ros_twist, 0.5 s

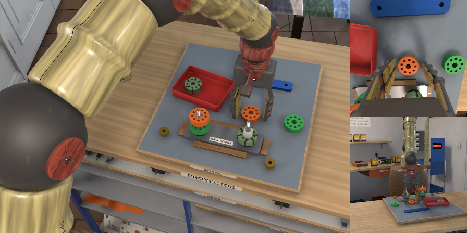R 664 -116 41, 0 0 -100, 11 -99 0, 65. Camera 9 -295 868, 53 34 -78, 44 -90 -9

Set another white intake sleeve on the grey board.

twist: {linear: {x: -0.003, y: -0.002, z: 0.044}, angular: {x: 0.00, y: 0.00, z: 0.00}}
gripper: {position: 0.038}
